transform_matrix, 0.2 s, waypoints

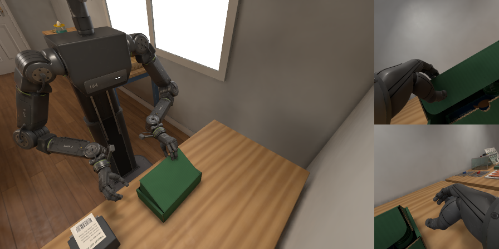R 471 -191 925, 74 40 -54, 57 -80 19, 44, tips 12 10 104, 20 67 105, 6 67 106, -8 34 54, -19 34 47. L 491 41 939, 67 -22 -70, -73 -5 -68, 32, tips 14 -17 104, 20 -61 105, 5 -61 105, -8 -34 53, -18 -33 47. Base. Camera 876 -273 1563, -52 55 -65, 72 70 3
right matrix: 0.360 0.567 0.741 0.471 0.446 -0.802 0.397 -0.191 0.819 0.188 -0.542 0.925; gripper: 0.044; thumb: 0.012 0.010 0.104; index: 0.020 0.067 0.105; middle: 0.006 0.067 0.106; ring: -0.008 0.034 0.054; little: -0.019 0.034 0.047
left matrix: -0.114 -0.730 0.674 0.491 -0.974 -0.053 -0.222 0.041 0.197 -0.681 -0.705 0.939; gripper: 0.032; thumb: 0.014 -0.017 0.104; index: 0.020 -0.061 0.105; middle: 0.005 -0.061 0.105; ring: -0.008 -0.034 0.053; little: -0.018 -0.033 0.047
base: 0.000 0.000 0.000

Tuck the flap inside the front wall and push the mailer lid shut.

right matrix: 0.395 0.629 0.670 0.457 0.607 -0.726 0.324 -0.219 0.690 0.278 -0.668 0.935; thumb: 0.013 0.011 0.105; index: 0.020 0.068 0.105; middle: 0.006 0.068 0.105; little: -0.018 0.034 0.047
left matrix: -0.142 -0.636 0.758 0.482 -0.975 -0.042 -0.218 0.041 0.170 -0.770 -0.614 0.919; gripper: 0.017; thumb: 0.013 -0.022 0.103; index: 0.020 -0.059 0.105; middle: 0.005 -0.057 0.104; ring: -0.008 -0.034 0.052; little: -0.018 -0.033 0.048
